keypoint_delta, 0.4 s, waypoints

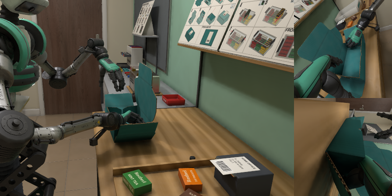R -18 427 956, 79 56 25, -23 -10 97, 0, tips 12 41 122, 19 52 125, 4 54 125, -12 55 122, -30 50 109. L -171 289 1166, 0 100 0, -79 0 62, 96, tips 16 12 123, 21 -106 124, 4 -107 125, -13 -107 121, -28 -103 103. Base. Camera 459, 1 28 96, 100 -3 0

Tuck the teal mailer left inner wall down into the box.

R504514498502497499503497499t506525488i502486494m500492496r500496499l502499500 L498498563526500525474500476t500500500i500500500m500500500r500500500l500499499 B500500500
